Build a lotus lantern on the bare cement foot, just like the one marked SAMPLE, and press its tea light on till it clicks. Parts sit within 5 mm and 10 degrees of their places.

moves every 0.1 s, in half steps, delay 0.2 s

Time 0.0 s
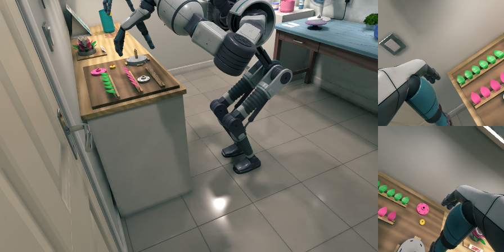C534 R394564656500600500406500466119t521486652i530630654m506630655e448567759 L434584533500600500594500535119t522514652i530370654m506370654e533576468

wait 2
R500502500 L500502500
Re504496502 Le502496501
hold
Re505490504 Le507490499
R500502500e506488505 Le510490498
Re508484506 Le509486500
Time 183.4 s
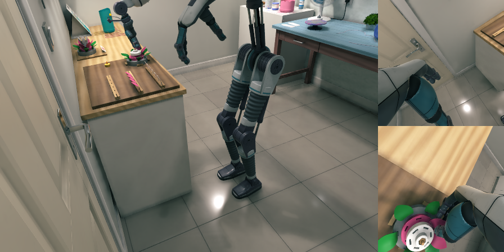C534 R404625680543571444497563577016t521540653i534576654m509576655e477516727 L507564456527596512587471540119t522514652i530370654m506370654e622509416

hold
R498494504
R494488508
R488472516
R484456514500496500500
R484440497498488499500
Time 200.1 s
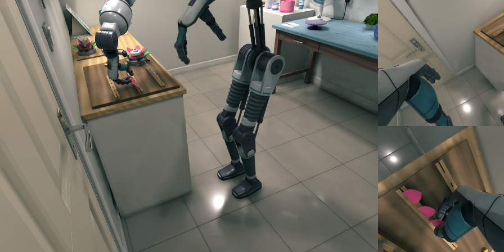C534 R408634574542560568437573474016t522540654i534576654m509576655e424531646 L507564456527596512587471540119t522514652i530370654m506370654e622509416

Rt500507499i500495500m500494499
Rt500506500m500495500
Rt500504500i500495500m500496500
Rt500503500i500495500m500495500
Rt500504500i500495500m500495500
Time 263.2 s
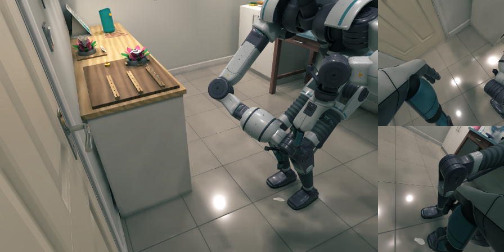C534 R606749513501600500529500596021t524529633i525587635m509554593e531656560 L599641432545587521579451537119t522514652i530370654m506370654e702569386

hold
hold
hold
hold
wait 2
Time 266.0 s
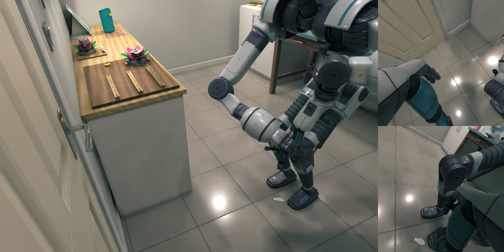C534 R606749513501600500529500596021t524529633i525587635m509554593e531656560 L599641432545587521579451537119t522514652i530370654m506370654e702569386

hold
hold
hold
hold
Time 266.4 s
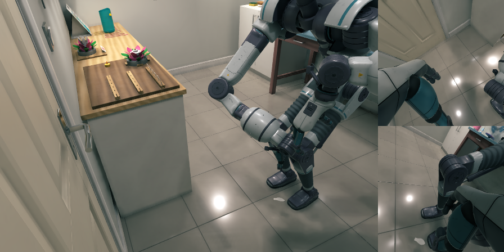C534 R606749513501600500529500596021t524529633i525587635m509554593e531656560 L599641432545587521579451537119t522514652i530370654m506370654e702569386

hold
hold
hold
hold
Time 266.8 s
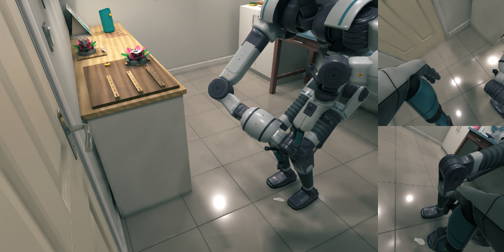C534 R606749513501600500529500596021t524529633i525587635m509554593e531656560 L599641432545587521579451537119t522514652i530370654m506370654e702569386

hold
hold
hold
hold
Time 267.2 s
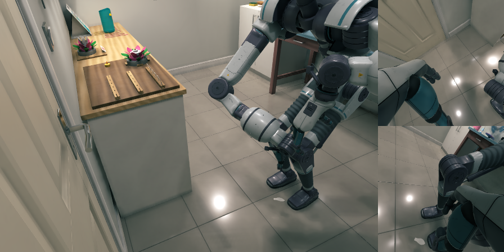C534 R606749513501600500529500596021t524529633i525587635m509554593e531656560 L599641432545587521579451537119t522514652i530370654m506370654e702569386

hold
hold
hold
hold
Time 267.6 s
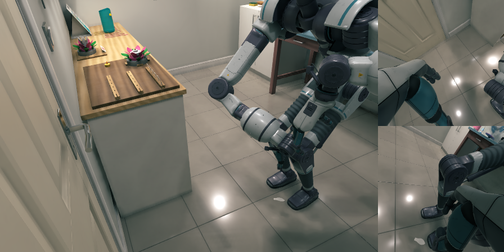C534 R606749513501600500529500596021t524529633i525587635m509554593e531656560 L599641432545587521579451537119t522514652i530370654m506370654e702569386

hold
hold
hold
hold
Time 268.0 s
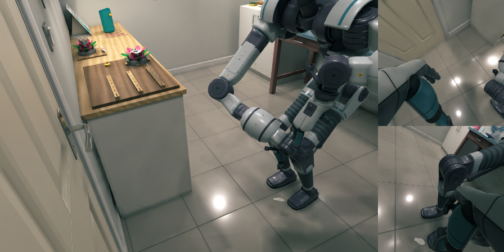C534 R606749513501600500529500596021t524529633i525587635m509554593e531656560 L599641432545587521579451537119t522514652i530370654m506370654e702569386

hold
hold
hold
hold
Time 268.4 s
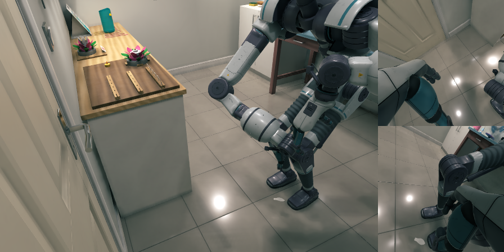C534 R606749513501600500529500596021t524529633i525587635m509554593e531656560 L599641432545587521579451537119t522514652i530370654m506370654e702569386

hold
hold
hold
hold
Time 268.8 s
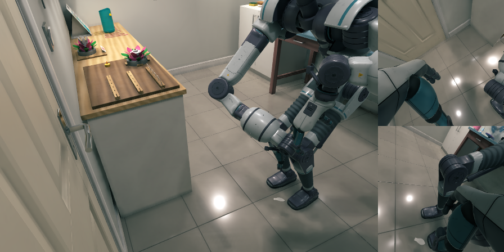C534 R606749513501600500529500596021t524529633i525587635m509554593e531656560 L599641432545587521579451537119t522514652i530370654m506370654e702569386

hold
hold
hold
hold
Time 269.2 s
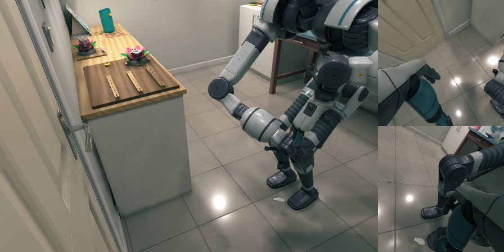C534 R606749513501600500529500596021t524529633i525587635m509554593e531656560 L599641432545587521579451537119t522514652i530370654m506370654e702569386

hold
hold
hold
hold
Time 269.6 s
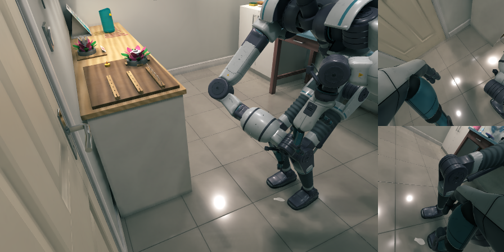C534 R606749513501600500529500596021t524529633i525587635m509554593e531656560 L599641432545587521579451537119t522514652i530370654m506370654e702569386

hold
hold
hold
hold
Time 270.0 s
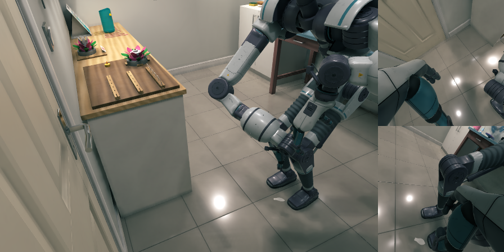C534 R606749513501600500529500596021t524529633i525587635m509554593e531656560 L599641432545587521579451537119t522514652i530370654m506370654e702569386

hold
hold
hold
hold
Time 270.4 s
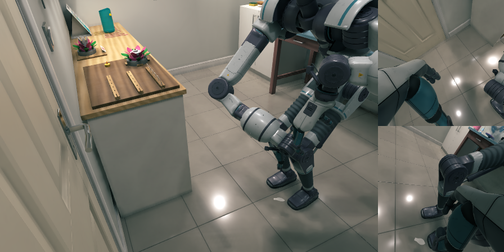C534 R606749513501600500529500596021t524529633i525587635m509554593e531656560 L599641432545587521579451537119t522514652i530370654m506370654e702569386

hold
hold
hold
hold
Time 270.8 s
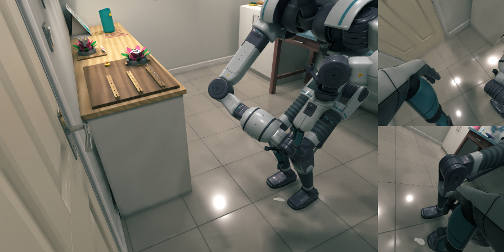C534 R606749513501600500529500596021t524529633i525587635m509554593e531656560 L599641432545587521579451537119t522514652i530370654m506370654e702569386

hold
hold
hold
hold
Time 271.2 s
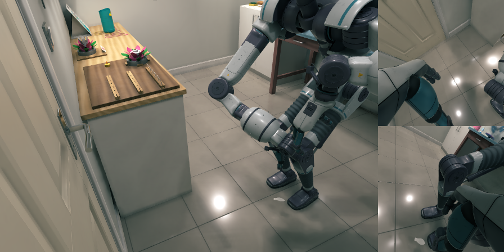C534 R606749513501600500529500596021t524529633i525587635m509554593e531656560 L599641432545587521579451537119t522514652i530370654m506370654e702569386

hold
hold
R495510497499498502500
R488522492499496502500
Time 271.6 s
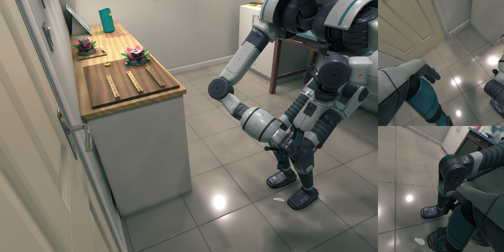C534 R606749513501600500529500596021t524529633i525587635m509554593e531656560 L599641432545587521579451537119t522514652i530370654m506370654e702569386

R480540486502494501500
R475556483502492501500
R478572485500492500500
R487582491
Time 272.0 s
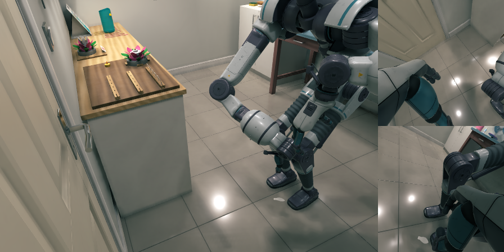C534 R602757511500600501525499597021t524529633i525587635m509554593e533657557 L599641432545587521579451537119t522514652i530370654m506370654e702569386

R497590496
R502594501499498502500
R507596504e559542502
R509594504e567548513
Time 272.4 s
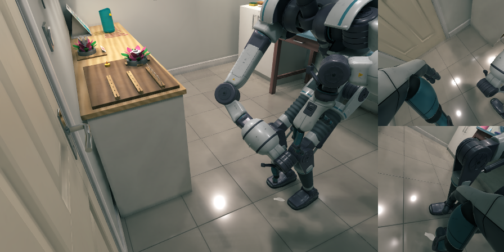C534 R601775510500600501523499597021t524529633i525587635m509554593e542663555 L599641432545587521579451537119t522514652i530370654m506370654e702569386

R515588510
R522578511
R530568512e563536513
R536560518e572544531
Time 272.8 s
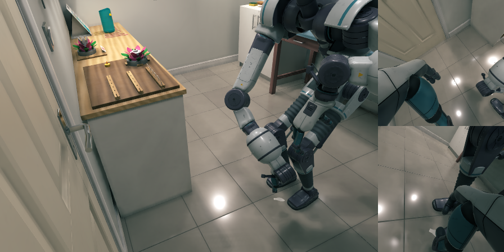C534 R604794511500600501522499597021t524529633i525587635m509554593e556671555 L599641432545587521579451537119t522514652i530370654m506370654e702569386

R541556520e578544536
R538552518e579536530
R531546515e569528523
R522540511e557520515
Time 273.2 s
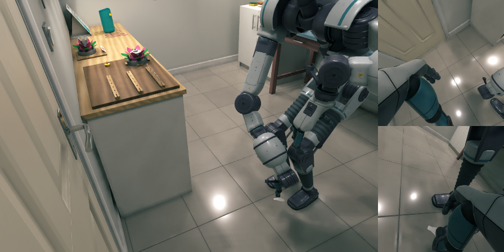C534 R611806515500600501522499597021t524529633i525587635m509554593e572680560 L599641432545587521579451537119t522514652i530370654m506370654e702569386

R511528505e540514509
R505518503e525508508
Re511504505
hold
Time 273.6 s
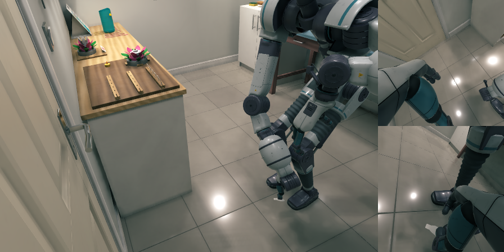C534 R614813516500600501522499597021t524529633i525587635m509554593e581683562 L599641432545587521579451537119t522514652i530370654m506370654e702569386

hold
hold
hold
hold
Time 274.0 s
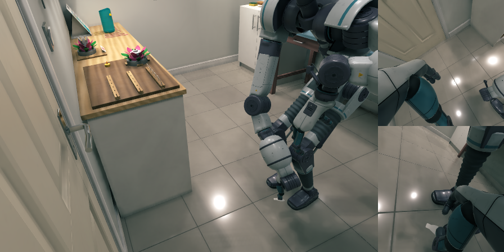C534 R614813516499600500522500597021t524529633i525587635m509554593e582683562 L599641432545587521579451537119t522514652i530370654m506370654e702569386

hold
hold
hold
hold
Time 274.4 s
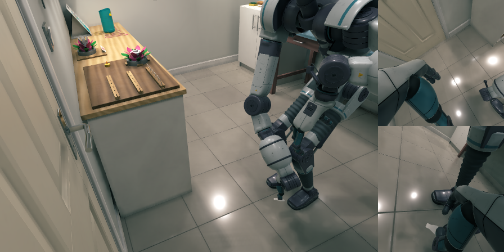C534 R614813516499600500522500597021t524529633i525587635m509554593e582683562 L599641432545587521579451537119t522514652i530370654m506370654e702569386

hold
hold
hold
hold
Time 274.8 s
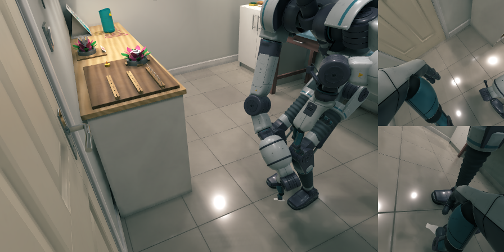C534 R614813516499600500522500597021t524529633i525587635m509554593e582683562 L599641432545587521579451537119t522514652i530370654m506370654e702569386

hold
hold
hold
hold
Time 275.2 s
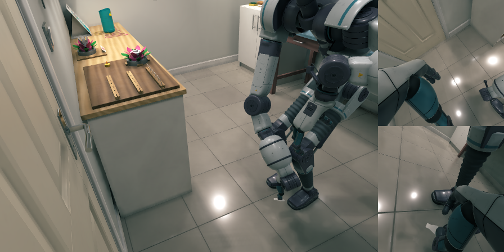C534 R614813516499600500522500597021t524529633i525587635m509554593e582683562 L599641432545587521579451537119t522514652i530370654m506370654e702569386

hold
hold
hold
hold
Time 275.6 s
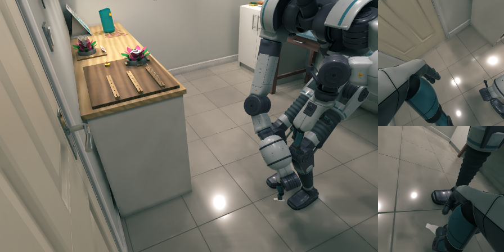C534 R614813516499600500522500597021t524529633i525587635m509554593e582683562 L599641432545587521579451537119t522514652i530370654m506370654e702569386

hold
hold
hold
hold
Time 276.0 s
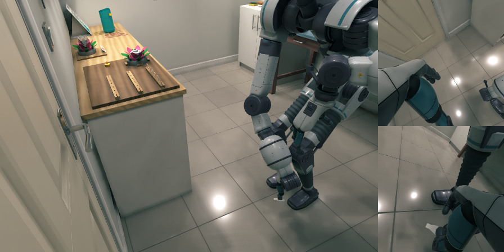C534 R614813516499600500522500597021t524529633i525587635m509554593e582683562 L599641432545587521579451537119t522514652i530370654m506370654e702569386

hold
hold
hold
hold
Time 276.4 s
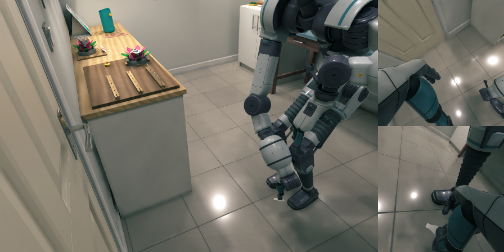C534 R614813516499600500522500597021t524529633i525587635m509554593e582683562 L599641432545587521579451537119t522514652i530370654m506370654e702569386

hold
hold
hold
hold
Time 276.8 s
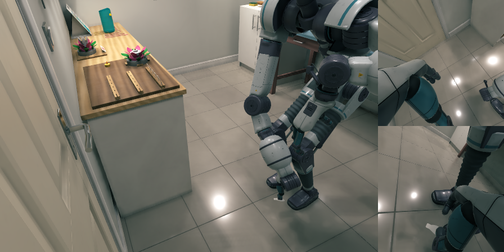C534 R614813516499600500522500597021t524529633i525587635m509554593e582683562 L599641432545587521579451537119t522514652i530370654m506370654e702569386

hold
hold
hold
R503510499498502495500
R504520500496502489500e518504504
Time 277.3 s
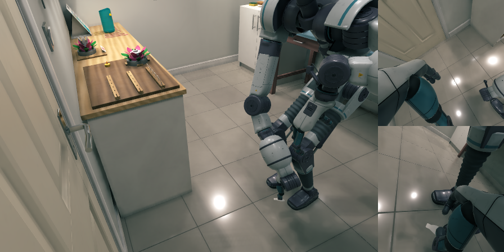C534 R614813516499600500522500597021t524529633i525587635m509554593e582683562 L599641432545587521579451537119t522514652i530370654m506370654e702569386

R506532501495502482500e529506505
R509538500494502479500e531506495
R511542501494504479500e528502485
R510538498495504482500e524500478
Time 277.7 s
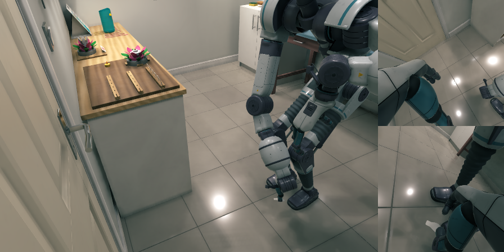C534 R616819516511599498524500597021t524529633i525587635m509554593e587684562 L599641432545587521579451537119t522514652i530370654m506370654e702569386

R506530501496502489500e521498479
R503520499498500495500
R497514501
R501510498
